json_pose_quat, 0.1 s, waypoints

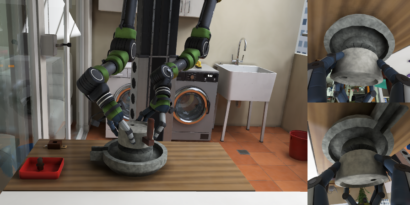R 472 -368 130, -12 46 -88, -97 -23 2, 87, tips 0 -51 145, 12 44 147, -12 62 145. L 446 -266 130, 10 -46 -88, 97 22 -1, 85, tips 0 52 145, 12 -42 147, -12 -58 146. Base. Camera 1428 -695 545, -88 40 -27, 40 92 6
{"right": {"position": [0.472, -0.368, 0.130], "rotation": [0.146, -0.757, 0.605, 0.199], "gripper": 0.087, "thumb": [0.000, -0.051, 0.145], "index": [0.012, 0.044, 0.147], "middle": [-0.012, 0.062, 0.145]}, "left": {"position": [0.446, -0.266, 0.130], "rotation": [0.188, 0.604, 0.759, -0.154], "gripper": 0.085, "thumb": [0.000, 0.052, 0.145], "index": [0.012, -0.042, 0.147], "middle": [-0.012, -0.058, 0.146]}, "base": [0.000, 0.000, 0.000]}

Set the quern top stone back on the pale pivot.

{"right": {"position": [0.466, -0.357, 0.116], "rotation": [0.148, -0.754, 0.604, 0.211], "gripper": 0.072, "thumb": [0.000, -0.025, 0.143], "index": [0.012, 0.030, 0.146], "middle": [-0.012, 0.030, 0.146]}, "left": {"position": [0.452, -0.279, 0.129], "rotation": [0.204, 0.599, 0.757, -0.161], "gripper": 0.070, "thumb": [0.000, 0.034, 0.145], "index": [0.012, -0.036, 0.147], "middle": [-0.012, -0.036, 0.147]}, "base": [0.001, 0.000, 0.001]}
